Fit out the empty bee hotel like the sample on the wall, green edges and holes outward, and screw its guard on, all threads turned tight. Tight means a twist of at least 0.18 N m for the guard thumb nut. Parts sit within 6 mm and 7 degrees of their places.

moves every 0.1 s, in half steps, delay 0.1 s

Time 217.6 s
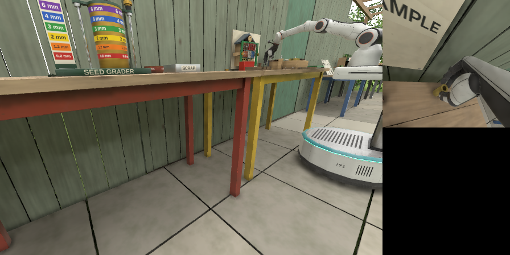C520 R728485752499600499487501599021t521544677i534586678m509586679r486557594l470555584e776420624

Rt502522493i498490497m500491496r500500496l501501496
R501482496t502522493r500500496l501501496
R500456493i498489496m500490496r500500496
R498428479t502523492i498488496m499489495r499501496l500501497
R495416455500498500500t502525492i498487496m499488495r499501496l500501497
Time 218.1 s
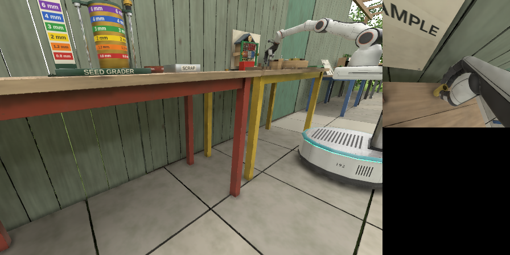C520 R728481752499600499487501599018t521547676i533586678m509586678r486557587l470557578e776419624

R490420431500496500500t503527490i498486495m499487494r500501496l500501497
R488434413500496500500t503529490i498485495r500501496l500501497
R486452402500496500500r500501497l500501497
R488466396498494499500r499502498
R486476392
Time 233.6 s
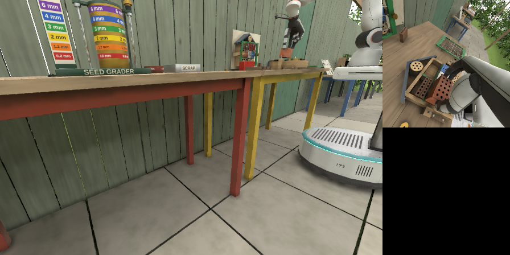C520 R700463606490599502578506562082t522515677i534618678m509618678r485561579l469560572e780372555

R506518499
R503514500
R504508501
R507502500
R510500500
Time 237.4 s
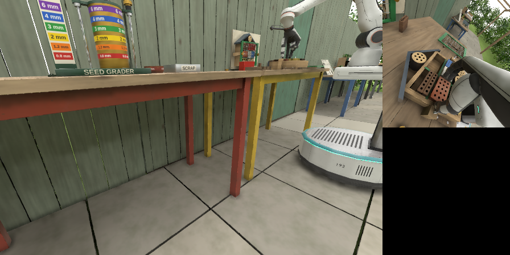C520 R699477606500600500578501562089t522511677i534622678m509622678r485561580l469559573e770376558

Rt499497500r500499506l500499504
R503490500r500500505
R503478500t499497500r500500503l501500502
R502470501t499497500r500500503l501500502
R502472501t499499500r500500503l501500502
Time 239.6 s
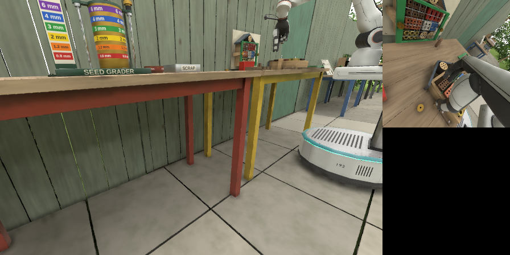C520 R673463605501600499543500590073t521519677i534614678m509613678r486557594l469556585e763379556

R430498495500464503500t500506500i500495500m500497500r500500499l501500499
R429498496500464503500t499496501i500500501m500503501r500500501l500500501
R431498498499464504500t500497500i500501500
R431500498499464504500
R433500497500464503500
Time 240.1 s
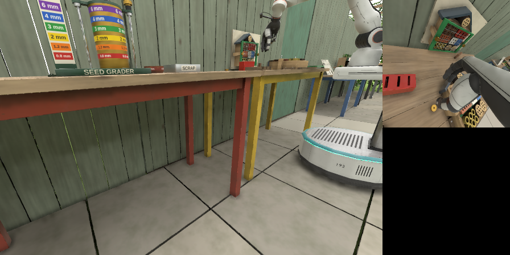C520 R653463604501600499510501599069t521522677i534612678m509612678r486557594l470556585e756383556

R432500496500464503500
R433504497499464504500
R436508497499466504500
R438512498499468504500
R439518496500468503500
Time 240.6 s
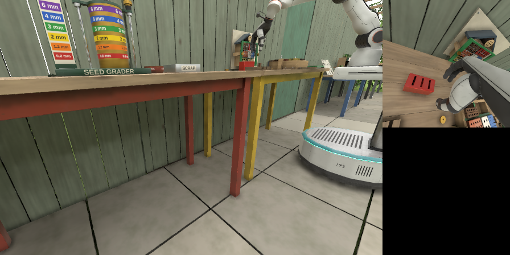C520 R635464604502600499477502597071t521520676i534613678m509613678r486557594l470556585e748389557

R441528497500468503500
R448538497499472504500
R463546501499480504500
R480546501499490504500
R493528500499496504500
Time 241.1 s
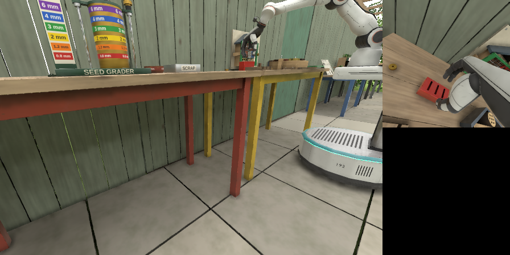C520 R620473603502600499452502588071t521520676i534613678m509613678r486557594l470556585e741397559

hold
R504498501
hold
R502500501
R502514501
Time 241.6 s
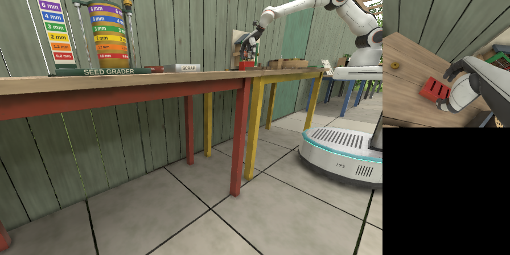C520 R619477603500600499451501587071t521520676i534613678m509613678r486557594l470556585e740397560

R502530501
R503536500
R503530500
R503516500
hold
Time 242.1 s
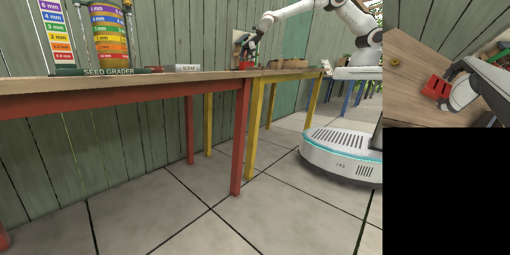C520 R619484603500600499451501587071t521520676i534613678m509613678r486557594l470556585e739398560

hold
Rt500503500i500497500m500497500
Rt500506500i500495500m500495500
Rm500495500
Rt500504500i500495500m500495500
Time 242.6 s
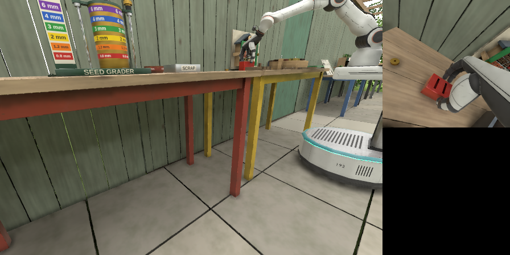C520 R619485603500600499451501587063t522524676i534609678m509609678r486557594l470556585e739398560

Rt500504500i500495500m500495500
Ri500495500m500495500
Rt500504500i500495500m500494500
Ri500498500m500497499
R503498500t501516497i499494498m500493497r500501497l501500497
Rt502528494i499489498m499488496r500500496
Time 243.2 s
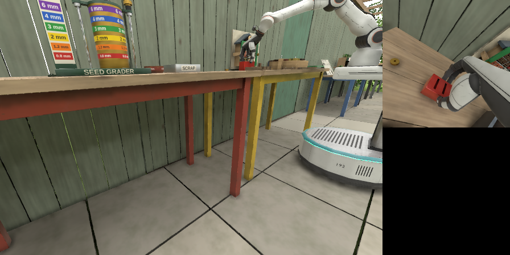C520 R619485603500600499451501587055t522527677i534603678m509603678r486557594l470556585e739398560

R503494500t502530493i499487497m499487496r500500496l501501496
R504472501t502530493i499485497m499485495r500500496l501501496
R510444503m500484495r500500496
R527422510r500501496l501501497
R548414519497498500500i498485497r500501496l500501497
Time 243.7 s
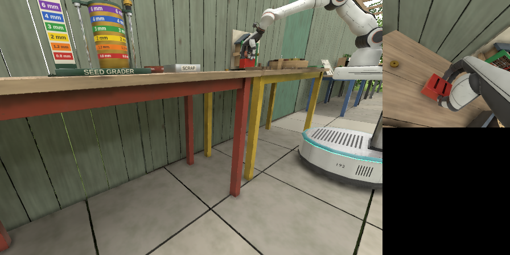C520 R620478604500600499451501587052t522529676i534603678m509603678r486557587l470557579e741397560

R568424526
R583438532498496499500m499485496r500501496l500501497
R592456536497496498500
R597468539496496499500r499501497l500501497
R600480539496496499500
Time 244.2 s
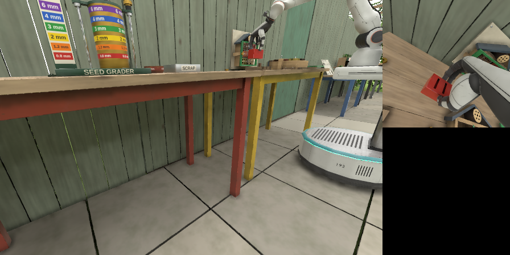C520 R640462611500600497448503586052t522529676i533602678m509603678r486559582l470559574e758382561

R603484538497496498500r499502498l500501498
R600488539497496498500
R598492538497496498500
R600496539497496498500
R598498538498496499500
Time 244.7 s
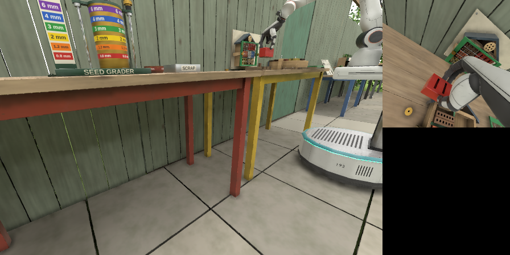C520 R667459621500600493445505583052t522529676i533602678m509603678r485560580l469560572e780372559

R600498539498496499500
R595496535497496498500
R593498534497496498500
R591500535497496498500
R588500535
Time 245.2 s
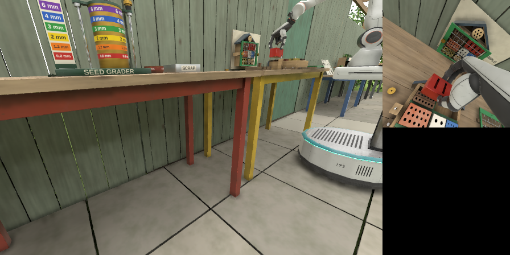C520 R692460631500600491441507580052t522529676i533602678m509603678r485560580l469560572e796368555

R585502533500496497500
R570504525500496497500
R554506521
R529504511498500499500
hold
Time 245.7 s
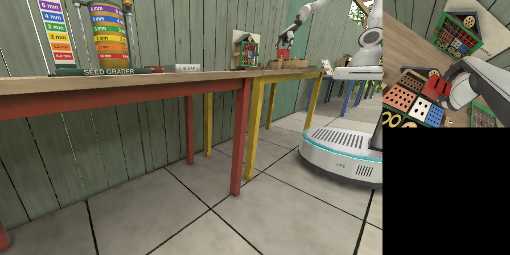C520 R710461638500599490439508579052t522529676i533602678m509603678r485560580l469560572e803368550

R501498498
hold
hold
hold
R500498500
hold
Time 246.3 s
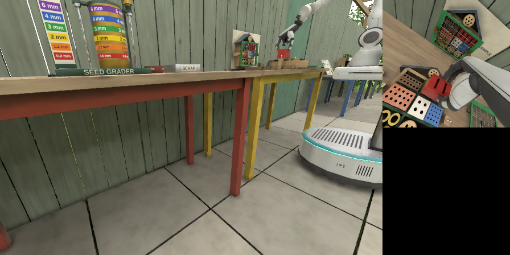C520 R711461638501599489439509579052t522529676i533602678m509603678r485560580l469560572e804368550

R501498498
R501498498
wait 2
R502508501500500497500
R500518503500502497500
R499522502
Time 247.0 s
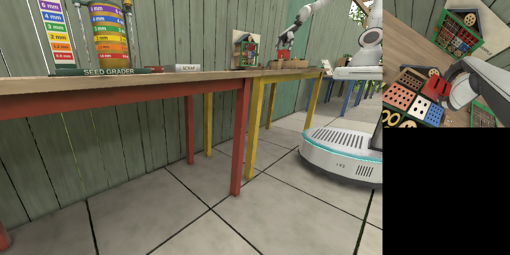C520 R710463638502599489439510579052t522529676i533602678m509603678r485560580l469560572e803368551

R500520500
R503518500
R503512500
R502506504
R503502507502500501500
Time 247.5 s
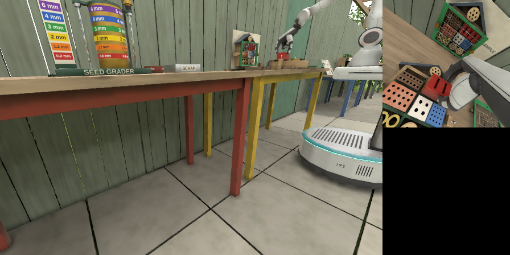C520 R710468639502599489440510579052t522529676i533602678m509603678r485560580l469560572e801368552

R503502502506500502500
R505504493510500503500
R505506489513500502500
R503506490513500502500
R503504492
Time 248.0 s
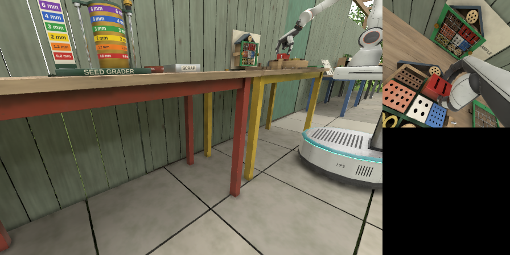C520 R711470638501600497440503580052t521529676i533602678m509603678r485560580l469560572e803368550

hold
R502498501
hold
R502500501
R501516498
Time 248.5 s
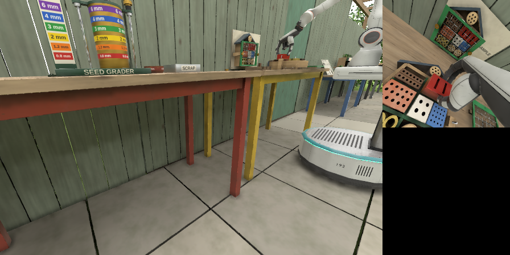C520 R711471638500600499440501580052t521529676i533602678m509603678r485560580l469560572e804368549

R502532497499502502500
R502534497
R501524498
hold
R503502500
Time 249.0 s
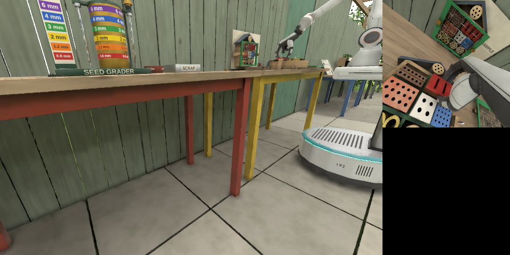C520 R711478637500600498440501580052t521529676i533602678m509603678r485560580l469560572e802368551

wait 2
Rt502523495i499489498m499489497
Rt500508499i500496500m500496499
Rt500499500i500501500m500501500
Rt500499500i500501500m500501500
Rt500498500i500502500m500501500
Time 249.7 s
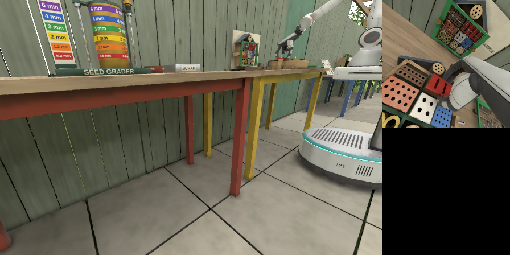C520 R711478638500600498440501580054t521528677i534603678m509604678r485560580l469560572e802368551

R500498500t500498500i500502500m500502500
Rt500496500i500503500m500505500r500499502l500499502
Rt500497500i500503500m500504500r501496504l500500504
Rr500498508l500498504
Rr500499506l501497507
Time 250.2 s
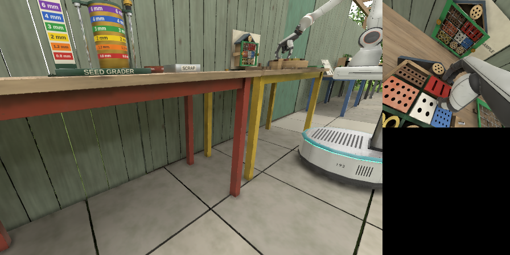C520 R711478638500600498440501580061t521525677i534607678m509608678r486559581l469559573e802368551

R503498500i500501500r500500504l501498505
R503486500r500500503l500500504
R503474500r500500503l501500502
R502470501r500500503l501500502
R500476500r500500503l501500502
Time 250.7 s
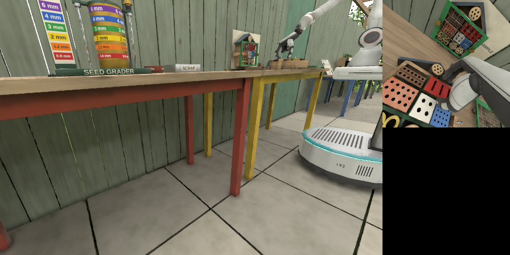C520 R711475638500600498440501580063t521524677i534609678m509609678r486557590l469557581e803368550

R500484500r500500503l500499502
hold
hold
Rl501500501
R503496502t500503500i500497500m500496499
R504478515502498501500t500508500i500492500m500491499
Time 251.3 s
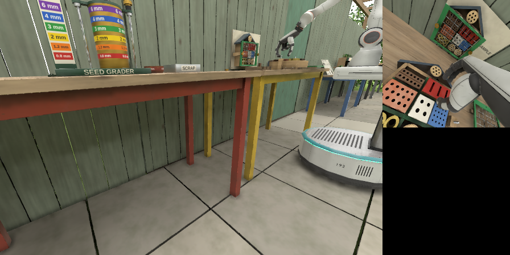C520 R711472638500600498440501580064t521524677i534609678m509609678r486557593l469556584e804368550

R509460533502494501500t500512500i500488500m500488500
R513458561500490500500t500511500i500488500m500488500
R519470587498486499500t500509500i500495500m500495500
R522484601500484500500t500503500i500496500m500496500
R522492604502484501500t500503500
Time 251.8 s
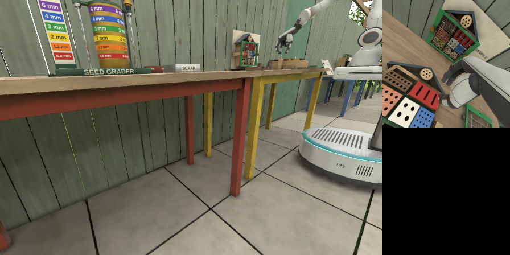C520 R713464650500600498435501576036t521537677i534595678m509595678r486557594l470556585e801368553

R518496603502484501500t500503499i500496499m500497499r500500499l500500499
R514498605502484501500t500501500i500499500m500499500r500500501l500499500
R505500604503484500500m500501500r500500501
R495500604503486500500r500500501
R482500602502488501500m500501500
